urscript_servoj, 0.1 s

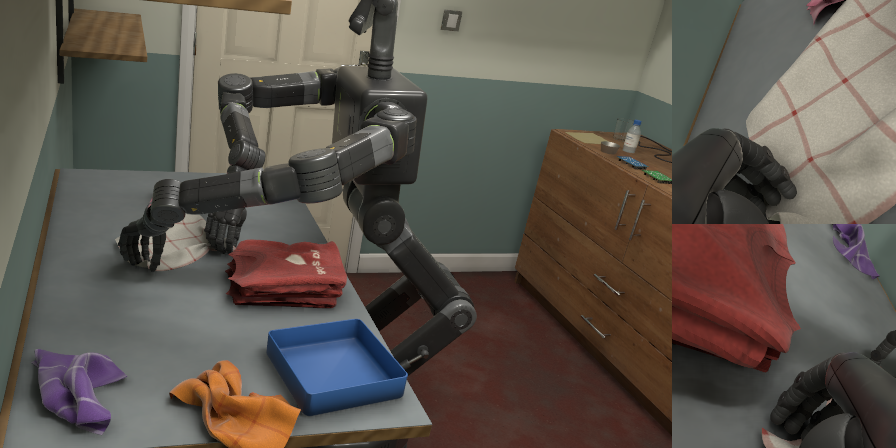R joints 86 -1 -105 92 56 -46 46, 381 195 15, 0 0 -100, 47 89 0, 22, tips 15 28 124, 21 65 125, 4 66 125, -13 64 121, -28 65 109. L joints 87 48 -105 66 129 -48 -62, 574 282 14, 0 -1 -100, -47 88 -1, 25, tips 16 -28 123, 21 -66 124, 4 -70 125, -12 -67 121, -27 -68 109. Torso joints 275. Base. Camera 586 1742 784, -26 -88 -40, -96 23 13
servoj([1.5037, -0.0142, -1.8320, 1.6046, 0.9754, -0.8033, 0.8026]) # right
rq_move(196) # right
set_thumb([0.015, 0.028, 0.124]) # right
set_index([0.021, 0.065, 0.125]) # right
set_middle([0.004, 0.066, 0.125]) # right
set_ring([-0.013, 0.064, 0.121]) # right
set_little([-0.028, 0.065, 0.109]) # right
servoj([1.5271, 0.8350, -1.8282, 1.1566, 2.2547, -0.8328, -1.0872]) # left
rq_move(189) # left
set_thumb([0.016, -0.028, 0.123]) # left
set_index([0.021, -0.066, 0.124]) # left
set_middle([0.004, -0.070, 0.125]) # left
set_ring([-0.012, -0.067, 0.121]) # left
set_little([-0.027, -0.068, 0.109]) # left
set_torso([0.275])
set_base([0.000, 0.000, 0.0000])

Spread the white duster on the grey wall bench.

servoj([1.4993, -0.0123, -1.8337, 1.6072, 0.9629, -0.8013, 0.8092]) # right
rq_move(232) # right
set_thumb([0.016, 0.040, 0.121]) # right
set_index([0.021, 0.061, 0.124]) # right
set_middle([0.004, 0.063, 0.124]) # right
set_ring([-0.013, 0.062, 0.121]) # right
set_little([-0.028, 0.063, 0.109]) # right
servoj([1.5223, 0.8357, -1.8265, 1.1550, 2.2570, -0.8321, -1.0920]) # left
rq_move(236) # left
set_thumb([0.017, -0.042, 0.120]) # left
set_index([0.021, -0.061, 0.123]) # left
set_middle([0.004, -0.066, 0.124]) # left
set_ring([-0.012, -0.064, 0.121]) # left
set_little([-0.027, -0.066, 0.109]) # left
set_base([0.000, 0.000, 0.0001])
